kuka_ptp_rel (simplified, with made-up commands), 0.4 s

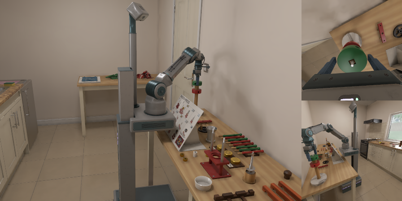R joints -25 52 39 60 -30 76 -102, 533 446 292, 0 0 -100, -32 -95 0, 100. Torso joints 608. Base. Camera -287 -1566 760, 19 94 -29, 98 -19 1

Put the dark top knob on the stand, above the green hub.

PTP_REL {A1 1.14, A2 -3.95, A3 0.39, A4 0.14, A5 1.05, A6 3.00, A7 -0.04}
